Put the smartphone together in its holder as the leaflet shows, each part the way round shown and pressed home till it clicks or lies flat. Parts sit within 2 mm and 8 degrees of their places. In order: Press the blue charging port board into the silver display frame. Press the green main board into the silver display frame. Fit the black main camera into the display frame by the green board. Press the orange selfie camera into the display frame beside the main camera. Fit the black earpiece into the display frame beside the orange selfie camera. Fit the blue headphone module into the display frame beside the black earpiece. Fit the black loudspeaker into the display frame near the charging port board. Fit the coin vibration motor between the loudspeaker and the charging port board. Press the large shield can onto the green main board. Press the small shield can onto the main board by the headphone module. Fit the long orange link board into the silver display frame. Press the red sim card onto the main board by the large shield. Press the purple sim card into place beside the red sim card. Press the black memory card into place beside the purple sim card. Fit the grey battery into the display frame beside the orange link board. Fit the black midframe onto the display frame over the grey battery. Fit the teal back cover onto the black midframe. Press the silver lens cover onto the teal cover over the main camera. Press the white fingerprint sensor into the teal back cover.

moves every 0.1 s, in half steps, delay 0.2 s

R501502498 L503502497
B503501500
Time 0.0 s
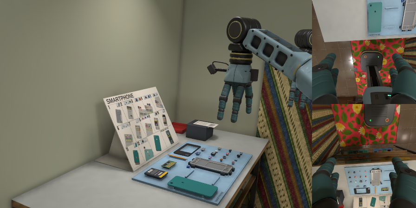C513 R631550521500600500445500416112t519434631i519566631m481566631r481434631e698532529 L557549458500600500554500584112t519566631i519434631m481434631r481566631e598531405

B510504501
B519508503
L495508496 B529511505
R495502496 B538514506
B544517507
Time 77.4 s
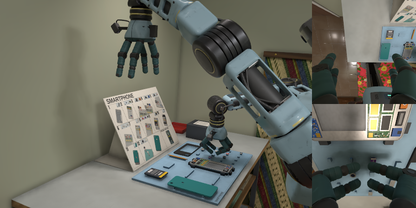C513 R568618567509599513413501549012t519486609i519514609m481514609r481486609e637547560 L489524462500600500549500587112t519566631i519434631m481434631r481566631e534506411

R478500585
R484502556
R492502529
R497502512
hold
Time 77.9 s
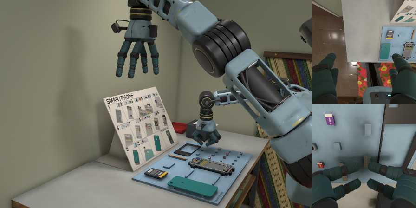C513 R563618588509599514413501549012t519486609i519514609m481514609r481486609e630548560 L489524462500600500549500587112t519566631i519434631m481434631r481566631e534506410

hold
hold
R501510498
R502518499
R502524499
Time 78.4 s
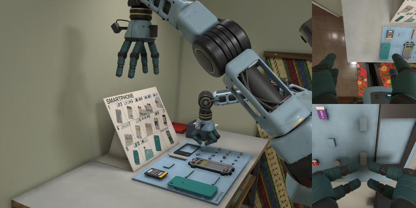C513 R563618589508599515413500549012t519486609i519514609m481514609r481486609e630548559 L489524462500600500549500587112t519566631i519434631m481434631r481566631e534506411

R504522499
R502518499
R502512499
R501508498
hold
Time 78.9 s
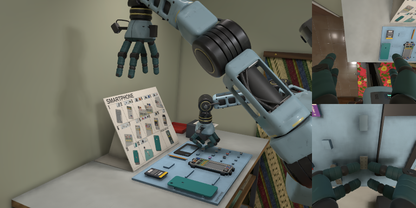C513 R563623589508599515413500549012t519486609i519514609m481514609r481486609e630549560 L489524462500600500549500587112t519566631i519434631m481434631r481566631e534506411

hold
Rt500505500i500495500m500495500r500505500
hold
Rt500505500i500495500m500495500r500505500
Rt500505500i500495500m500495500r500505500
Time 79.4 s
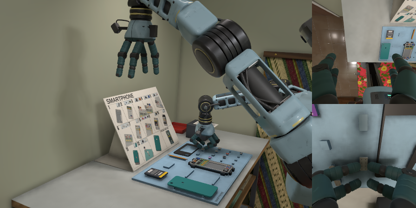C513 R563623589508599515413500549005t519490609i519511609m481511609r481489609e630549560 L489524462500600500549500587112t519566631i519434631m481434631r481566631e534506411

Rt500500499i500500499m500495500r500505500
Rt500501499i500498499m500500499r500500499
Rt500503498i500495497m500499498r500502498
Rt500504498i500494496m500497497r500503497
Rt500504497
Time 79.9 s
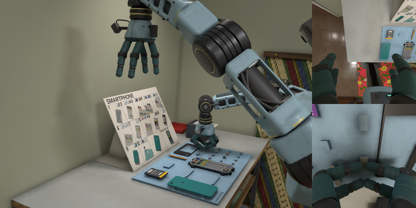C513 R563623589508599515413500549004t519490610i519510610m481507608r481493609e630549560 L489524462500600500549500587112t519566631i519434631m481434631r481566631e534506411

Rr500503498
hold
hold
R501498498e494488498
Re496492499
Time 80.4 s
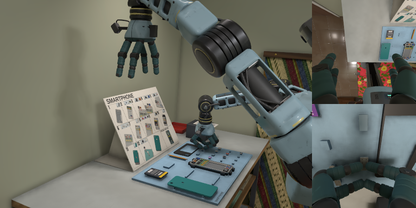C513 R563623589508599515413500549004t519491609i519511610m481506608r481494608e630549560 L489524462500600500549500587112t519566631i519434631m481434631r481566631e534506411

R501494498
R500490494
R496480478
R490472454
R478474410
